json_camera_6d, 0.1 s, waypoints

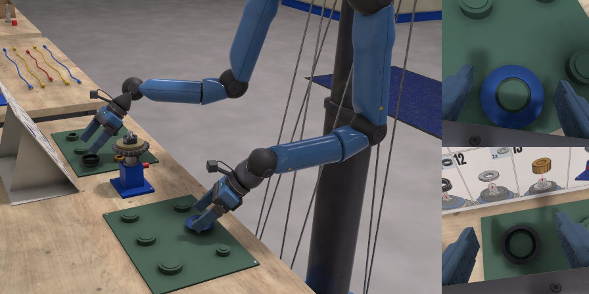R -418 -12 1750, -63 77 -2, -47 -37 80, 90. L -57 180 1442, -72 63 29, 2 -40 92, 94. Base. Camera 782, 3 -92 -40
{"right": {"position": [-0.418, -0.012, 1.750], "rotation": [-0.613, -0.514, -0.600, -0.474, -0.369, 0.800], "gripper": 0.090}, "left": {"position": [-0.057, 0.180, 1.442], "rotation": [-0.692, -0.669, -0.271, 0.024, -0.397, 0.918], "gripper": 0.094}, "base": [0.000, 0.000, 0.000]}

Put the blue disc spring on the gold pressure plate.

{"right": {"position": [-0.418, -0.013, 1.750], "rotation": [-0.615, -0.508, -0.603, -0.478, -0.368, 0.798], "gripper": 0.090}, "left": {"position": [-0.057, 0.185, 1.444], "rotation": [-0.693, -0.668, -0.271, 0.024, -0.397, 0.917], "gripper": 0.054}, "base": [0.000, 0.000, 0.000]}
